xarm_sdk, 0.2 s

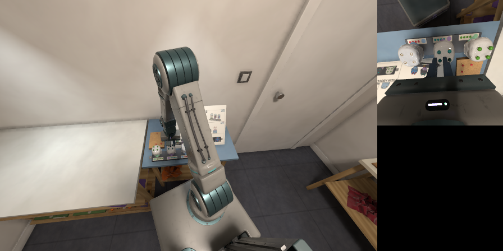R 434 14 127, 0 0 -100, 36 93 0, 13. Camera -6 115 816, 59 -29 -75, -44 -90 0
arm.set_servo_cartesian([433.7, 13.8, 127.0, 179.9, -0.2, 159.2])
arm.set_gripper_position(104)

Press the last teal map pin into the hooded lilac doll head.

arm.set_servo_cartesian([441.7, 18.4, 144.7, 179.9, -0.2, 159.2])
